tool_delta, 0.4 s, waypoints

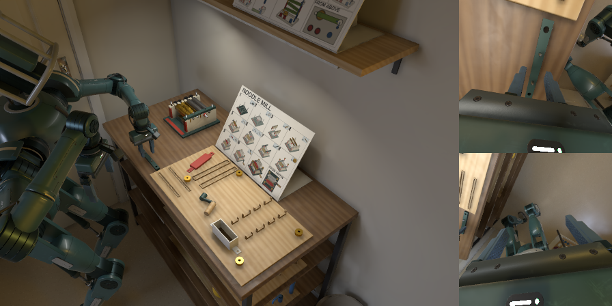R -368 740 726, -1 100 0, -13 0 -99, 110. L -357 1013 1178, 0 100 -1, -80 0 -60, 36. Base. Camera 1854, 0 65 76, 100 0 0

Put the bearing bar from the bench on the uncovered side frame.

L500500522 B500500500
